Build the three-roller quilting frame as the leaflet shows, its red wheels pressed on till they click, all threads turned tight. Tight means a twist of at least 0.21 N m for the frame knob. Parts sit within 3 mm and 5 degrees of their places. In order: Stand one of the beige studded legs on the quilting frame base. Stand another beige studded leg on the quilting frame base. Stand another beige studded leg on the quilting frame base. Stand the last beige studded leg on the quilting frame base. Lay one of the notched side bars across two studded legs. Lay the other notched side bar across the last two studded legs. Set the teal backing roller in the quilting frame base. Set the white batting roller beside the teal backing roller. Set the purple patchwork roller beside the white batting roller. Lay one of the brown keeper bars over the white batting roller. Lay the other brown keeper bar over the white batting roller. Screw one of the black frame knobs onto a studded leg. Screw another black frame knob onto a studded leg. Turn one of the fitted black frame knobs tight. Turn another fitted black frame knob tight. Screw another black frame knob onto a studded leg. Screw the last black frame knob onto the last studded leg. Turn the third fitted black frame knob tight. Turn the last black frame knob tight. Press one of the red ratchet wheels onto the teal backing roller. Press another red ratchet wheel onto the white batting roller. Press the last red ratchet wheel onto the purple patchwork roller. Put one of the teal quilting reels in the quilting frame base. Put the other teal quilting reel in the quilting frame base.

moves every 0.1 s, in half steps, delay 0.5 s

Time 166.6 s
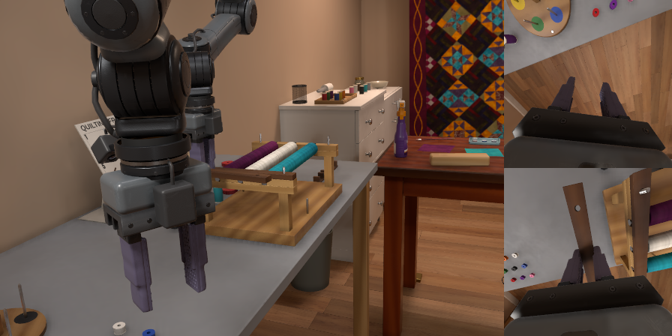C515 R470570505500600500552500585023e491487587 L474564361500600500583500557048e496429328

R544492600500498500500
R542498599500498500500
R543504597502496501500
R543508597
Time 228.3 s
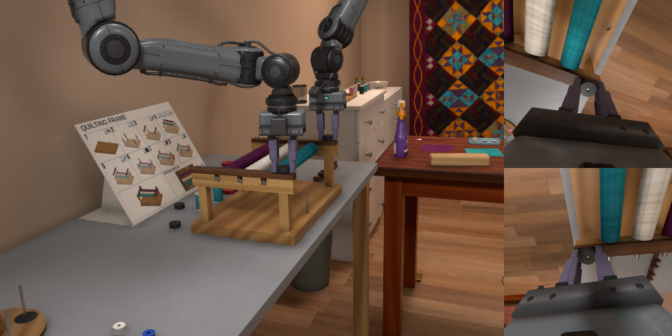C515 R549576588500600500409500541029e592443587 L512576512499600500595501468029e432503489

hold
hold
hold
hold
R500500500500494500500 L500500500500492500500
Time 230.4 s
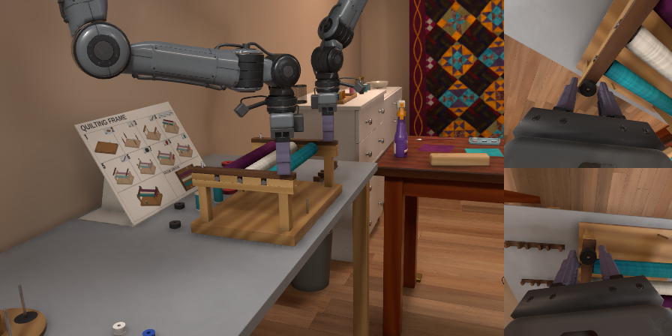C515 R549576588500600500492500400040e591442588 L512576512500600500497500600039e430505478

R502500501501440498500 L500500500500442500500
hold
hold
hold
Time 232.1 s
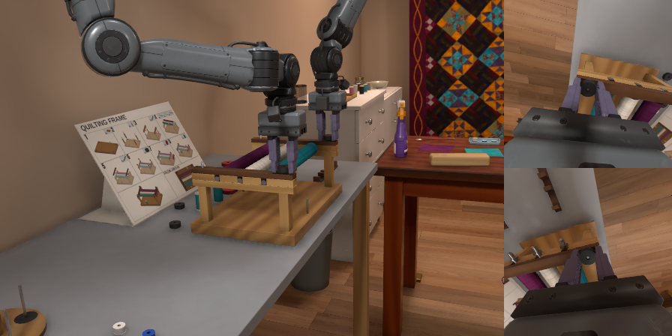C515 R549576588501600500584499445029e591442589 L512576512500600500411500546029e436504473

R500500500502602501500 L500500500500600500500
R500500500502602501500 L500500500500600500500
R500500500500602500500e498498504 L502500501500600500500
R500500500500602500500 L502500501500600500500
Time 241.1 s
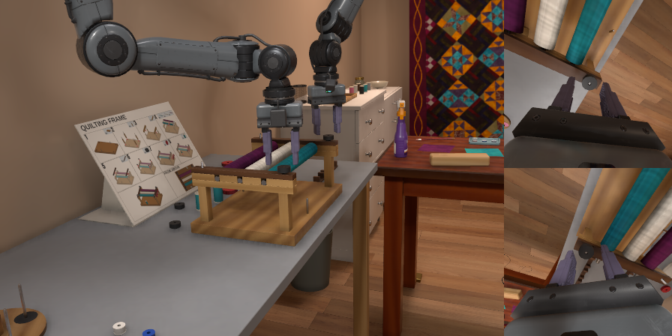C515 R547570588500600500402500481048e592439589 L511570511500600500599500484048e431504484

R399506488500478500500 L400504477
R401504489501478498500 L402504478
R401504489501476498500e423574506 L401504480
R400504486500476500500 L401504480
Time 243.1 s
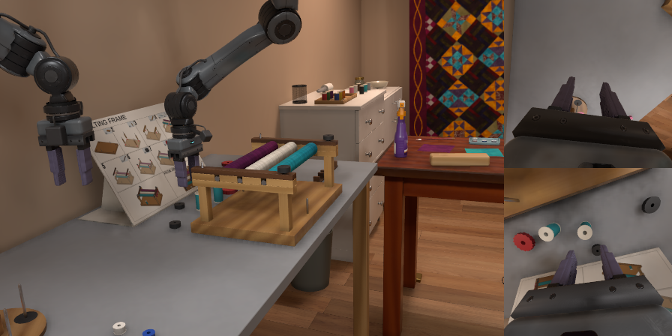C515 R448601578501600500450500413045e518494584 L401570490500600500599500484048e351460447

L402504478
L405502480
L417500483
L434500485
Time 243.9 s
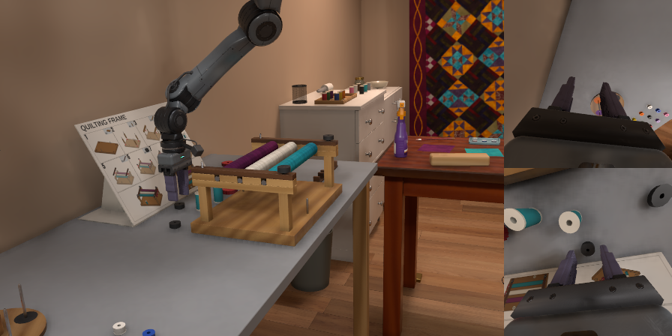C515 R442609577500600500457500410045e505495580 L357571481500600500599500484048e347441438

hold
hold
hold
R500516500
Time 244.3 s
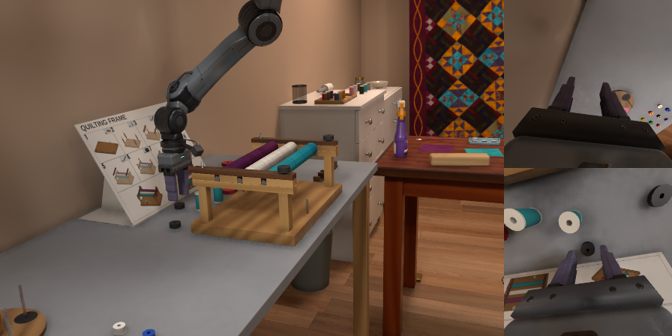C515 R442609577500600500457500410045e505495579 L347571480500600500599500484048e346439437

R499532502500498500500
R498534499
R498526499
R500514500
hold
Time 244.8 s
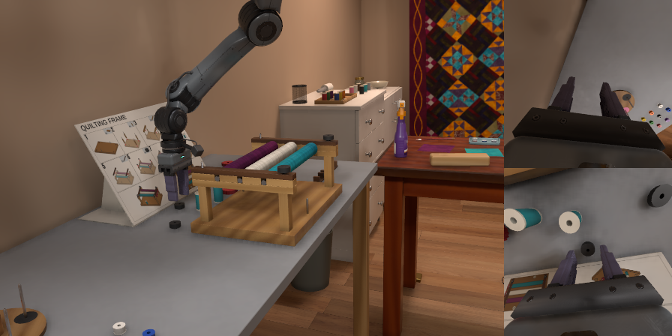C515 R442609577500600500457500410045e505495579 L347571480500600500599500484048e346439437

hold
R500500500
R500500500499500502460
R500500500499500502460
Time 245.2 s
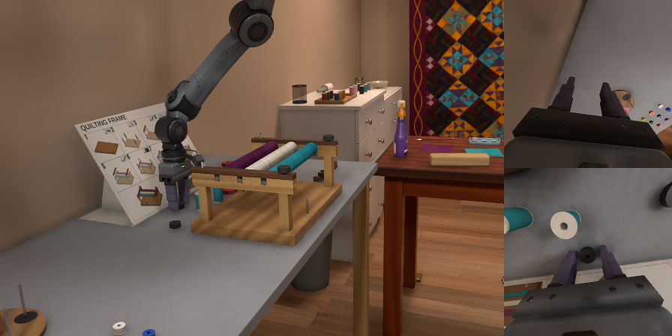C515 R442616577500600500458500409045e499495576 L347571480500600500599500484048e346439437

R502500501500500500460
hold
hold
R500500500500500500468
hold
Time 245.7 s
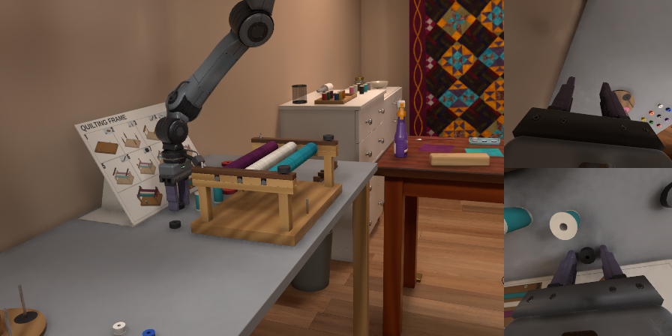C515 R442616577499600500458499409045e499495575 L347571480500600500599500484048e346439437

hold
hold
hold
hold
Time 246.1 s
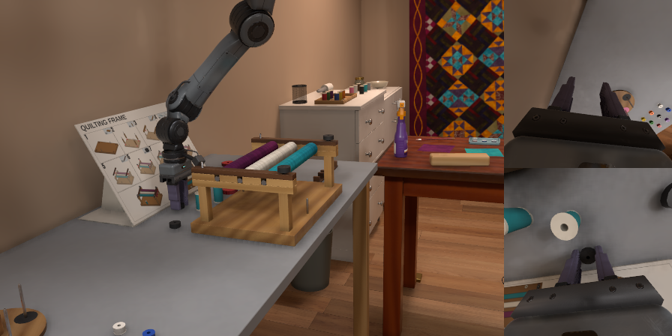C515 R442616577500600500458500409029e499495575 L347571480500600500599500484048e346439437

hold
R504476502e516494521 L519508512500492500497
R508450506e541492538 L540516527500484500500
R529434519e567492549 L561524544500478500500
R547426523 L573528550500472500500
R558420531 L581530554500470500500
R561420535 L581532554499470502500
R561422535 L580532555499468502500
R562424533 L582532556500468500500e514562547
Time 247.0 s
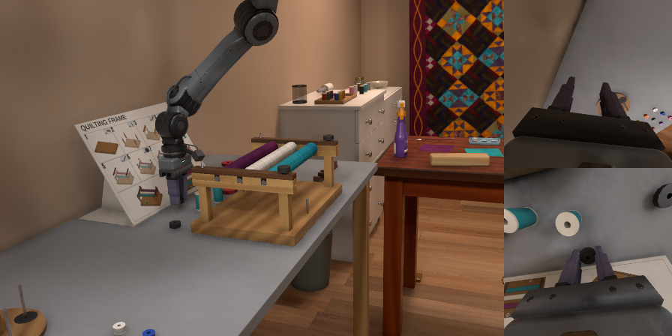C515 R442611577499600500458500409029e504494580 L352573482500600500600500490048e346442439

R565426535 L582530556500468500500
R568430538 L580530555500468500500
R574436539 L582532554500470500500
R578444541e571452528 L581532554500470500500
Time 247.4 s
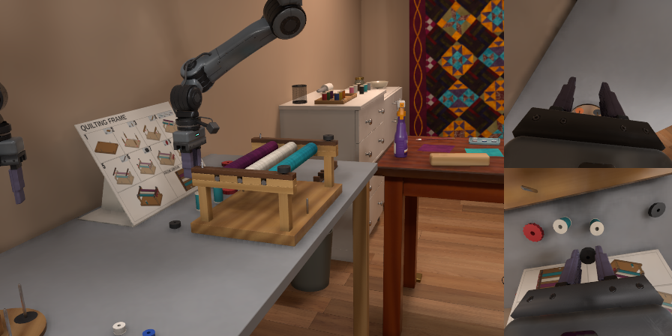C515 R454593583499600500458500409029e524491590 L369580493499600500599501513045e348454446

R582454545 L582532554500468500500
R587464550 L582530556500468500500
R590478549 L582530554500470500500
R590488549 L581532554500470500500
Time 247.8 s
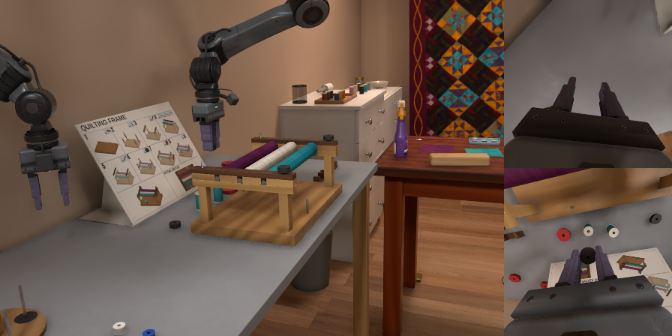C515 R470575592499600500458500409029e544482597 L390588507500600500592501540045e355472458

R591496550 L581532554500468500500
R591498550 L582530556502468501500
R582498545 L580530555502470501500
R568498538 L577530552500470500500
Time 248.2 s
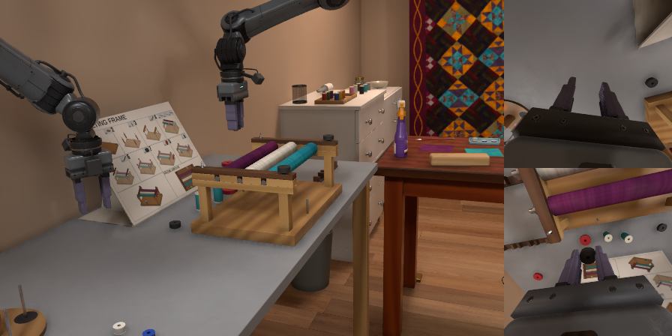C515 R487566600500600500458500409029e557473600 L406594517500600499581501559045e364483466

R549498527 L569526545500472500500
R532498516 L556520539500478500500
R516500508 L539516529500484500500
L525510517502490501500
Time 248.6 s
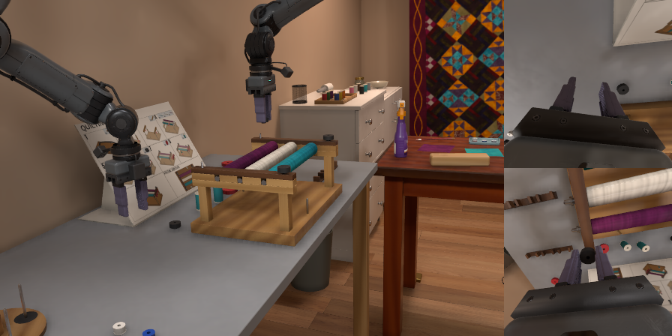C515 R507564611500600499458499409029e572460599 L425601529500600500564501576045e379495475

L513504506
hold
L500500500500500500500
hold
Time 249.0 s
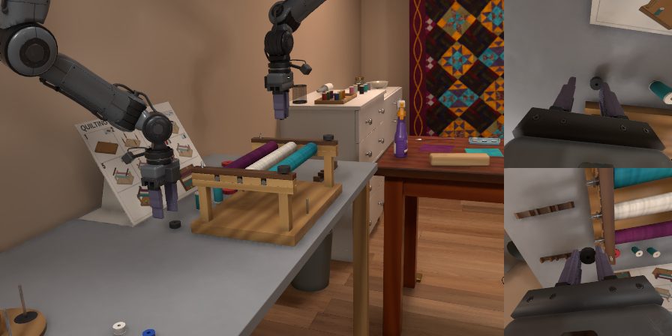C515 R519564617500600499458499409029e579453598 L440607539500600499547501588045e395501484

L500502500
L499518502
L498534504
L500536504
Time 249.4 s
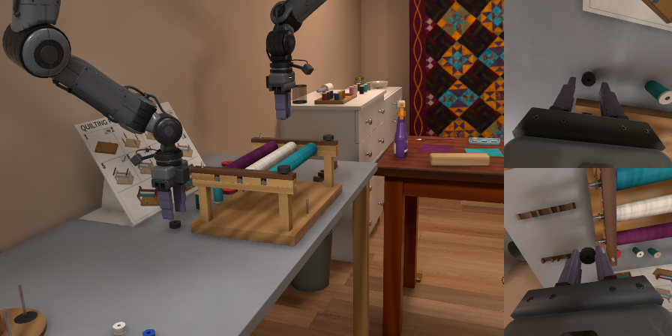C515 R520564617500600500458499409029e579453598 L444608541499600500543500590045e398501486

L500528500
L500516500
hold
hold
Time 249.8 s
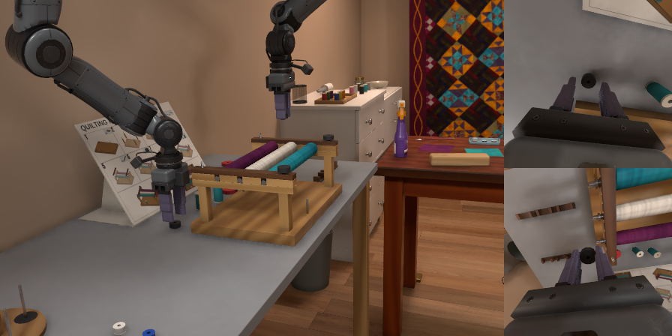C515 R520564617500600500458499409029e579453598 L444611541499600500543501590045e399502487

hold
L500500500500500500460
L500500500500500500460
L500500500500500500460
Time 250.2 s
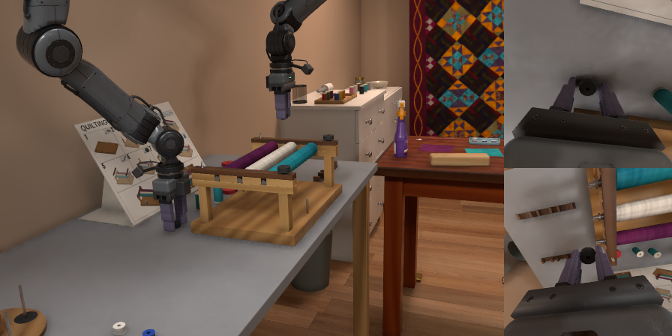C515 R520564617500600500458499409029e579453598 L444617542500600500543501590045e402502490

L500500500500500500460
hold
hold
hold
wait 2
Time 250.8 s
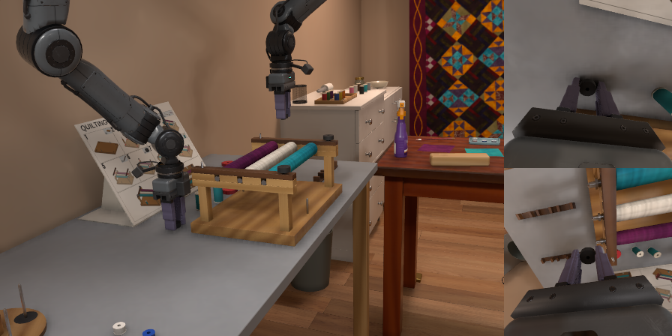C515 R520564617500600500458499409029e579453598 L444616542500600500543500590028e402502490

hold
L500474500
L501446498
L499422497
L504406497
L505396498
L508394497
L518396495
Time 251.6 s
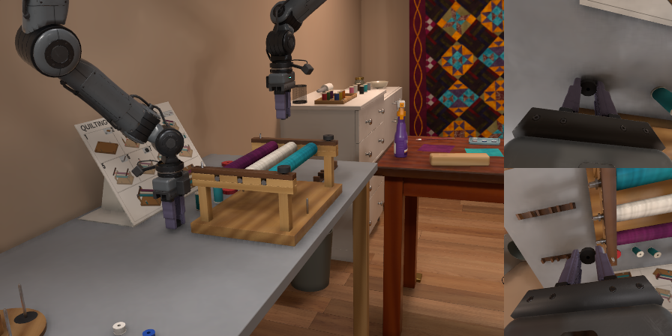C515 R520564617500600500458499409029e579453598 L444614542500600500543500590028e401502489

L529400492
L548416484
L565434477
R500500500 L570452477
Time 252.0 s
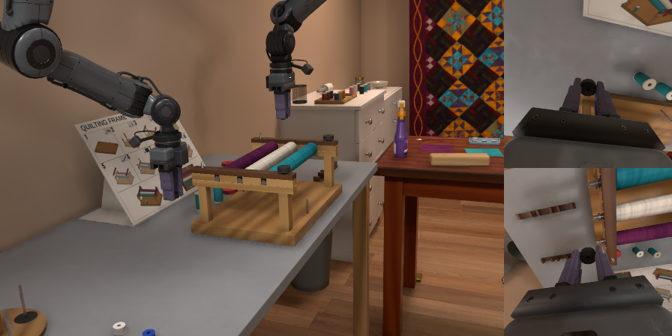C515 R520564617500600499458499409029e579453598 L445594541500600500543500590028e396501480

L563468480
L542486487
L521500493
L508506497
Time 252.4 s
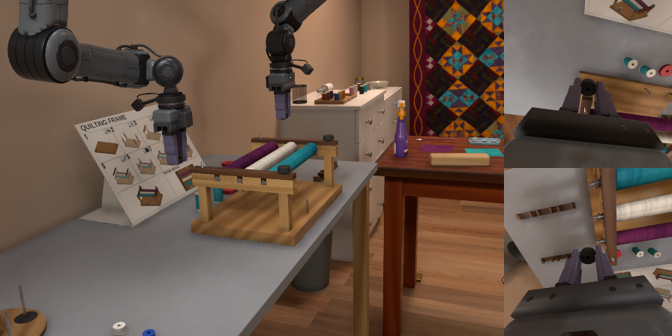C515 R520564617500600499458499409029e579453598 L451572539500600500543500590028e411505470

L503506499498500499500
hold
hold
hold
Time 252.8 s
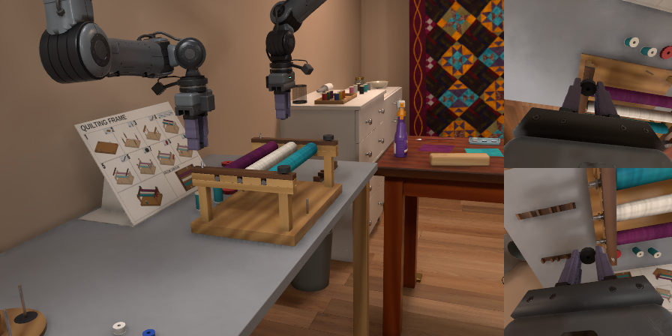C515 R520564617500600500458499409029e579453598 L464565535499600500543500590028e423505465

L500502500
L502506501
L502510501
L500510500
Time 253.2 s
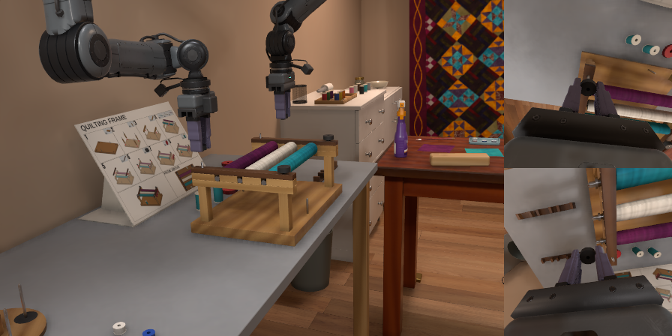C515 R520564617500600500458499409029e579453598 L465566534500600499543501590028e423505466

L498510499
L500512500
L499512502
L502510501
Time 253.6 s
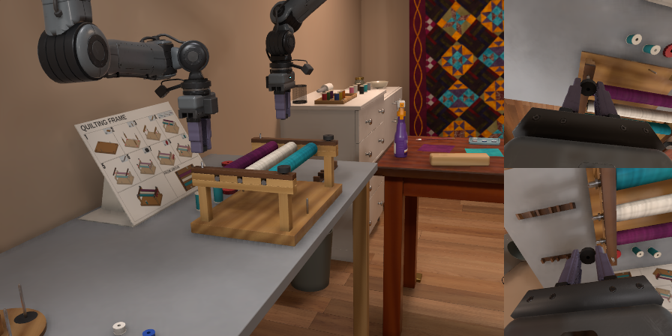C515 R520564617500600500458499409029e579453598 L465567534500600499543501590028e422505467

L500510500
L500512500
L500512500
L500510500
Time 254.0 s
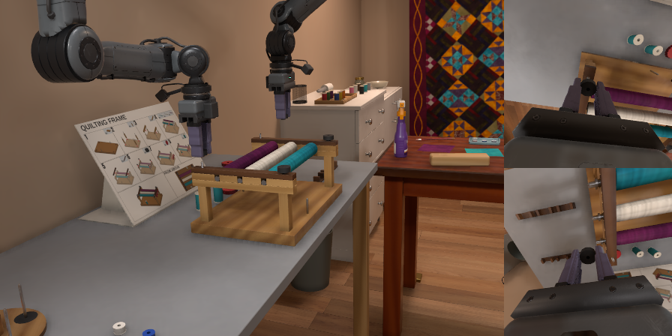C515 R520564617500600500458499409029e579453598 L465569534499600499543501590027e418505469

L500510500
L500512500
L500512500
L500510500
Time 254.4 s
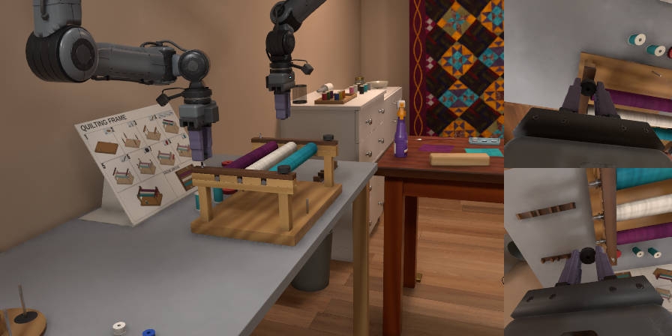C515 R520564617500600500458499409029e579453598 L465572534499600499543501590027e415505472

hold
L500504500
hold
hold
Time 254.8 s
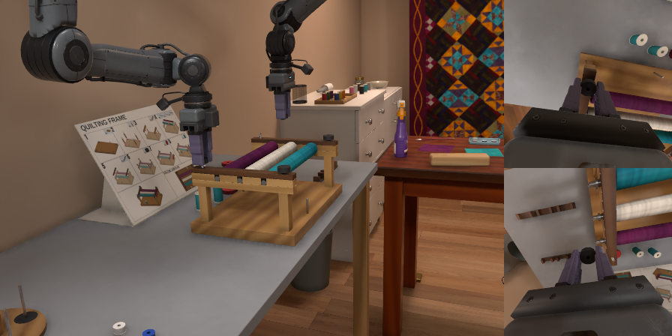C515 R520564617500600500458499409029e579453598 L465574534500600499543501590027e412505474

R483498494
R464498487
R450498480
R445496477
R444498479
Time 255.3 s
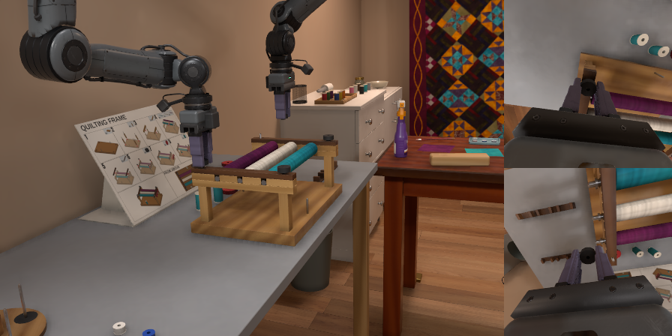C515 R520564617500600500458499409029e579453598 L465575534500600499543501590027e411505475

R452500480
R469506487
R483510494
R493510496
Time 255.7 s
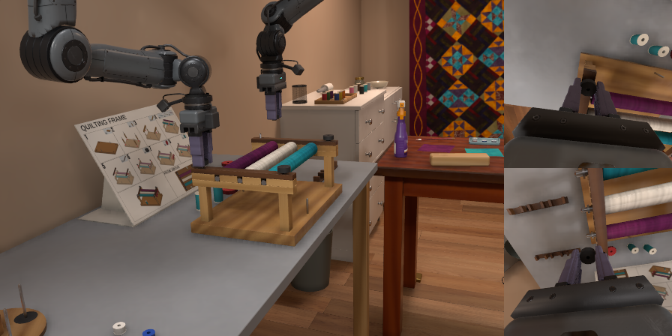C515 R511563614500600499458499409029e575457599 L465575534499600499543501590027e411505475

R496508498
hold
hold
R502500501
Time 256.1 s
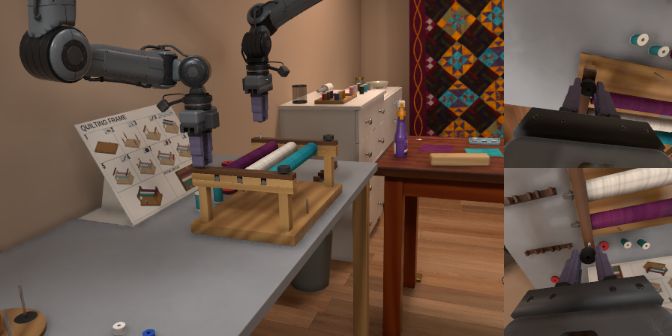C515 R502564611500600500458499409029e569463600 L465575534500600499543501590027e411505475

hold
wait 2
R500504500
R500510500
R500512500
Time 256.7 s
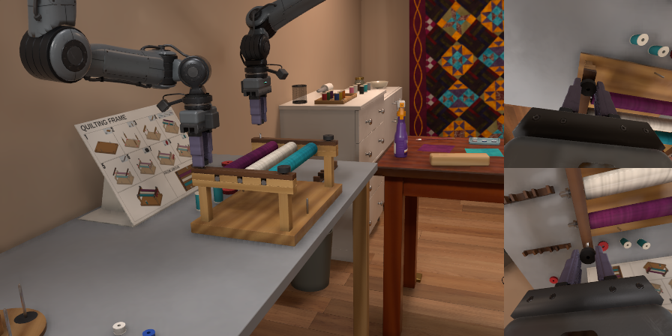C515 R501566611500600500458499409029e568465599 L465575535500600499543501590027e411505475

R502510501
R502510501
R502512501
R500512500e496500503
R500510500
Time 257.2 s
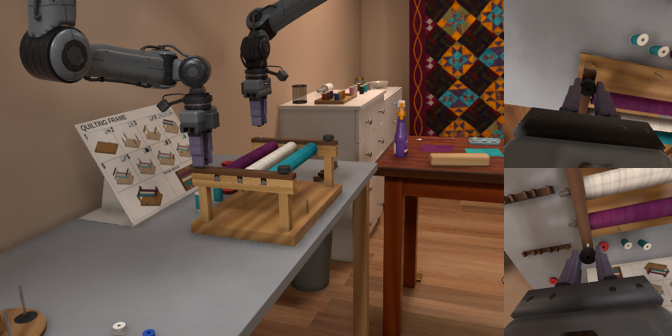C515 R501567610500600499458499409029e568465599 L465575534500600499543501590027e411505475

R500510500
R501512498
R500510500
R499510502
